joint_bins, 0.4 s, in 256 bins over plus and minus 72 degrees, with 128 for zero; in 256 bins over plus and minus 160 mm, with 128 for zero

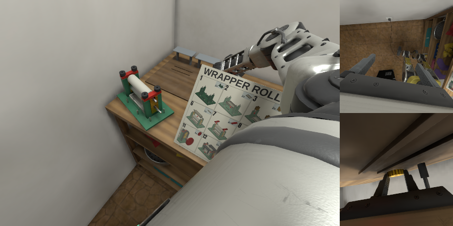R joints 69 63 -123 54 -125 66 131, 316 -723 844, -28 -77 -57, 94 -34 0, 39. L joints 11 110 12 135 -59 92 -134, 262 308 1148, 0 0 -100, 0 -100 0, 110. Torso joints 475. Base. Head -40 51. Camera 98 -49 1343, 48 -40 -78, -64 -77 0

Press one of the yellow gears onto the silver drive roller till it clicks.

139 136 128 143 122 136 118 68 128 128 128 128 128 128 128 255 128 128 128 128 128 128
